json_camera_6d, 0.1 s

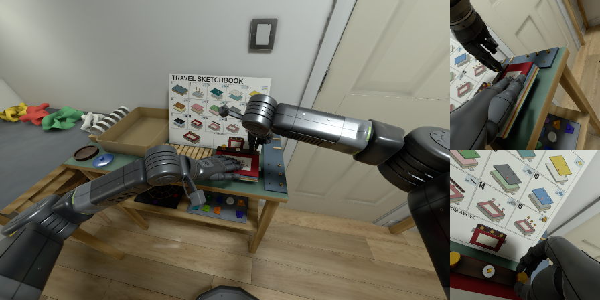R 104 -6 557, -4 74 68, 43 -60 67, 12, tips 14 33 124, 24 59 125, 6 61 125, -10 40 59, -21 40 53. L -25 118 500, 10 67 74, -77 52 -37, 30, tips 56 -104 75, 27 -143 96, 5 -154 101, -18 -145 98, -40 -123 85. Base. Head 4 33. Camera 1258, -1 -73 -68
{"right": {"position": [0.104, -0.006, 0.557], "rotation": [-0.900, -0.322, 0.295, 0.435, -0.597, 0.674], "gripper": 0.012, "thumb": [0.014, 0.033, 0.124], "index": [0.024, 0.059, 0.125], "middle": [0.006, 0.061, 0.125], "ring": [-0.010, 0.040, 0.059], "little": [-0.021, 0.040, 0.053]}, "left": {"position": [-0.025, 0.118, 0.500], "rotation": [0.626, 0.534, -0.568, -0.774, 0.517, -0.366], "gripper": 0.030, "thumb": [0.056, -0.104, 0.075], "index": [0.027, -0.143, 0.096], "middle": [0.005, -0.154, 0.101], "ring": [-0.018, -0.145, 0.098], "little": [-0.040, -0.123, 0.085]}, "base": [0.000, 0.000, 0.000], "head": [0.068, 0.571]}

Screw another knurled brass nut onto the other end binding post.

{"right": {"position": [0.104, -0.007, 0.557], "rotation": [-0.709, -0.497, 0.500, 0.705, -0.467, 0.534], "gripper": 0.012, "thumb": [0.014, 0.032, 0.124], "index": [0.024, 0.060, 0.125], "middle": [0.006, 0.062, 0.125], "ring": [-0.010, 0.040, 0.061], "little": [-0.021, 0.039, 0.054]}, "left": {"position": [-0.028, 0.127, 0.505], "rotation": [0.628, 0.526, -0.573, -0.777, 0.472, -0.417], "gripper": 0.015, "thumb": [0.056, -0.104, 0.075], "index": [0.027, -0.143, 0.097], "middle": [0.005, -0.132, 0.120], "ring": [-0.018, -0.144, 0.098], "little": [-0.040, -0.122, 0.086]}, "base": [0.000, 0.000, 0.000], "head": [0.068, 0.572]}
